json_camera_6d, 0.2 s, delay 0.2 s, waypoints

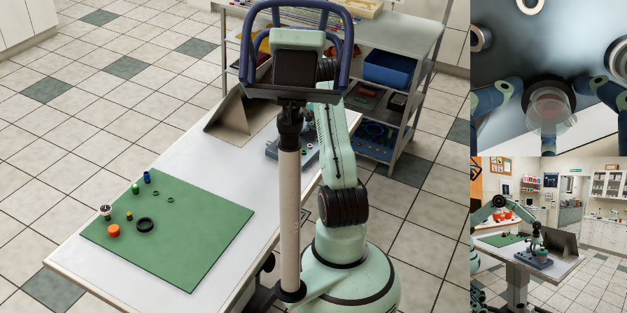R 234 -102 1932, 1 76 64, -99 -6 9, 60, tips 0 -38 147, 33 19 146, -33 19 146. Base. Camera 1225, 0 -76 -64
{"arm": {"position": [0.234, -0.102, 1.932], "rotation": [-0.110, 0.641, -0.759, -0.994, -0.065, 0.089], "gripper": 0.060, "thumb": [0.000, -0.038, 0.147], "index": [0.033, 0.019, 0.146], "middle": [-0.033, 0.019, 0.146]}, "base": [0.000, 0.000, 0.000]}

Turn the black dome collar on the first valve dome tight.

{"arm": {"position": [0.233, -0.102, 1.933], "rotation": [0.715, 0.448, -0.537, -0.699, 0.466, -0.542], "gripper": 0.059, "thumb": [0.000, -0.038, 0.147], "index": [0.033, 0.019, 0.146], "middle": [-0.033, 0.019, 0.146]}, "base": [0.000, 0.000, 0.000]}
